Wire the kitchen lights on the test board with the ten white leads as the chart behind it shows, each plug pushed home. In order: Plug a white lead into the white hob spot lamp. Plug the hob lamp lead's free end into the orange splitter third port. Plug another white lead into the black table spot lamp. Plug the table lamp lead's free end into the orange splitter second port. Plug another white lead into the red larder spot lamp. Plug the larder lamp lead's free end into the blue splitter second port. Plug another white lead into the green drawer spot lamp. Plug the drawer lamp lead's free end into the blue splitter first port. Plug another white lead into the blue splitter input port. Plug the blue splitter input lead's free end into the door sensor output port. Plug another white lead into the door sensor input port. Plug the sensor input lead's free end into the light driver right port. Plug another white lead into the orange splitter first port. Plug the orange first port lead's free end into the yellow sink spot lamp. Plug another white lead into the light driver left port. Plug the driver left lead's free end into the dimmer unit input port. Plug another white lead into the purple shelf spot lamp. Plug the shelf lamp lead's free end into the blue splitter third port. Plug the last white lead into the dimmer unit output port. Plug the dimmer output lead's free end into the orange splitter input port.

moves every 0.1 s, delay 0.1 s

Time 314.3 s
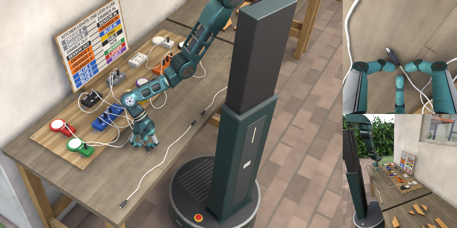C546 R471837532500600500417500556024t500480637i518510636m483510636e511757570

R500500500
hold
Rt500502500i498499500m502499500
R500500500t500504500i496498500m504498500
R500501500t500504500i496498500m504498500
Rt500504500i496497500m504498500
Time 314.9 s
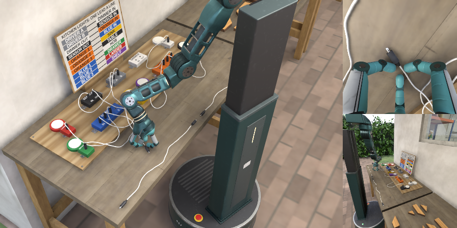C546 R470838532500600500417501556019t500482637i516509637m485509636e511757570

Rt500504500i496497500m504498500
Rt500504500i496497500m504498500
Rt500504500i496497500m504498500
Rt500504500i495497500m504497500
Rt500505500m504497500
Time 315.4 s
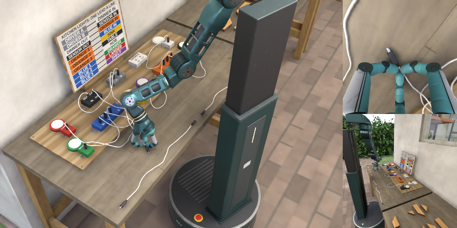C546 R470838532500600500417500556007t500488637i510506637m490506637e511757570

Rt500505500i495497499m505497500
Rt500505500i494497499m506497499
Rt500506499i494496498m504498498
Rt500506495i491495493m509495493
R501498500t500517486i479488479m522488479
